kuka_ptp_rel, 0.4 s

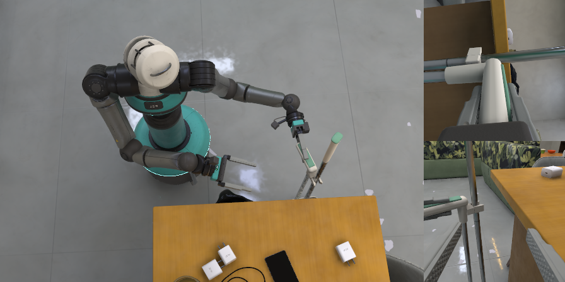R joints 37 -10 -56 95 -140 46 -5, 350 334 811, 22 94 -25, 97 -24 -8, 80. L joints -19 12 73 102 101 -59 19, 268 543 747, 99 13 -2, 2 -1 100, 26. Torso joints 25. Camera 850 248 2473, -36 -3 -93, 4 100 -4

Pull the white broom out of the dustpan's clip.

L: PTP_REL {A1 -1.78, A2 -9.63, A3 -3.11, A4 14.02, A5 -4.89, A6 3.45, A7 0.07}
L: GRIP(0.0)
